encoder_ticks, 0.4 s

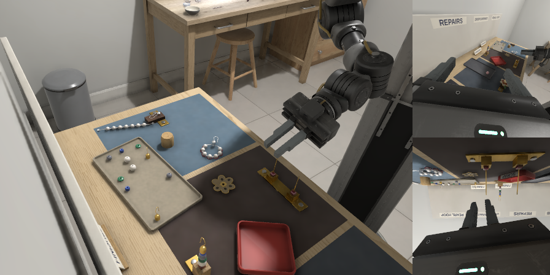R joints -22 2 -40 106 57 -8 -17, 385 -181 92, 90 -27 -34, 21 96 -19, 19. L joints 67 46 -118 64 28 51 -107, 604 259 214, 24 -94 -24, -97 -23 -7, 110. Torso joints 945. Base. Camera 842 -10 507, -61 -46 -65, -63 77 4
1801,2075,1588,3249,2694,1952,1860,19,2808,2569,710,2780,2369,2623,831,110,945,0,0,2048

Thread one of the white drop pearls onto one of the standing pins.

1839,2116,1594,3277,2706,1848,1666,19,2807,2568,711,2778,2369,2624,832,110,946,0,0,2048
